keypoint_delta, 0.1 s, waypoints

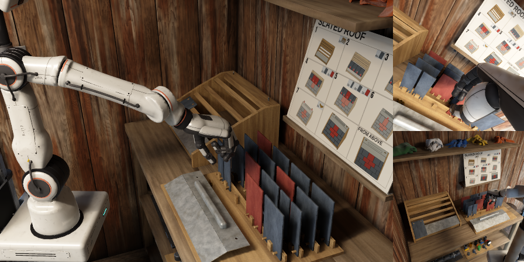R 41 703 1173, 18 98 8, 94 -20 28, 19, tips 21 46 177, 34 86 178, 9 86 178, -14 57 93, -30 55 85. Base. Camera 928, -2 46 89, 100 4 0

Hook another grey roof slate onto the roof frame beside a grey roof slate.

R535491460489501490498502492t500500500i500501500r500500500l500500500 B500500500
